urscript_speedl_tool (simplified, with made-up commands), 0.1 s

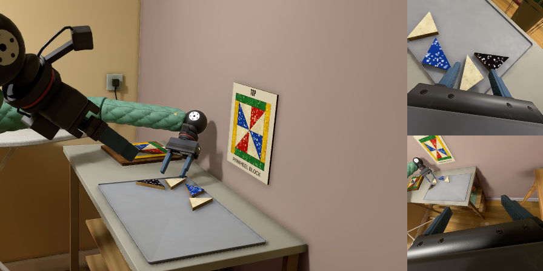R -131 168 625, 53 60 61, 69 12 -71, 110. L -70 492 1432, -30 71 -64, -90 0 43, 64. Base. Camera 540, 2 24 97, 100 -7 0

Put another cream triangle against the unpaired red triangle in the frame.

right: speedl(in_tool([0.000, 0.000, 0.000, 0.00, 0.00, 0.00]), a=5)
right: rq_move(0)
left: speedl(in_tool([-0.005, 0.014, 0.003, 0.00, 0.00, 0.00]), a=5)
left: rq_move(107)
set_base([0.000, 0.000, 0.00])
